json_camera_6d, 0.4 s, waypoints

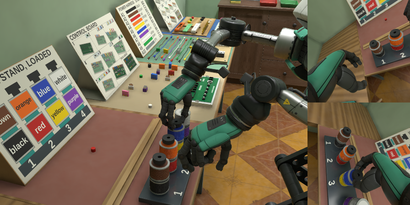R 69 57 980, 0 88 47, -82 27 -50, 27, tips 13 26 124, 24 66 125, 6 69 125, -10 40 65, -22 39 59. L 114 137 727, 1 88 48, 100 2 -6, 47, tips 15 -16 124, 24 -77 126, 6 -77 125, -10 -40 65, -21 -39 59. Base. Camera 1436, 0 -88 -47
{"right": {"position": [0.069, 0.057, 0.980], "rotation": [0.566, 0.390, -0.726, -0.825, 0.265, -0.500], "gripper": 0.027, "thumb": [0.013, 0.026, 0.124], "index": [0.024, 0.066, 0.125], "middle": [0.006, 0.069, 0.125], "ring": [-0.010, 0.040, 0.065], "little": [-0.022, 0.039, 0.059]}, "left": {"position": [0.114, 0.137, 0.727], "rotation": [0.064, -0.480, 0.875, 0.998, 0.022, -0.060], "gripper": 0.047, "thumb": [0.015, -0.016, 0.124], "index": [0.024, -0.077, 0.126], "middle": [0.006, -0.077, 0.125], "ring": [-0.010, -0.040, 0.065], "little": [-0.021, -0.039, 0.059]}, "base": [0.000, 0.000, 0.000]}

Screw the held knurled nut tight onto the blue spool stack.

{"right": {"position": [0.068, 0.057, 0.981], "rotation": [-0.143, 0.473, -0.869, -0.990, -0.067, 0.127], "gripper": 0.010, "thumb": [0.019, 0.049, 0.117], "index": [0.022, 0.056, 0.122], "middle": [0.005, 0.056, 0.120], "ring": [-0.010, 0.040, 0.061], "little": [-0.020, 0.040, 0.055]}, "left": {"position": [0.114, 0.137, 0.727], "rotation": [0.067, -0.477, 0.876, 0.998, 0.025, -0.062], "gripper": 0.047, "thumb": [0.015, -0.016, 0.124], "index": [0.024, -0.077, 0.126], "middle": [0.005, -0.077, 0.125], "ring": [-0.010, -0.040, 0.065], "little": [-0.021, -0.039, 0.059]}, "base": [0.000, 0.000, 0.000]}
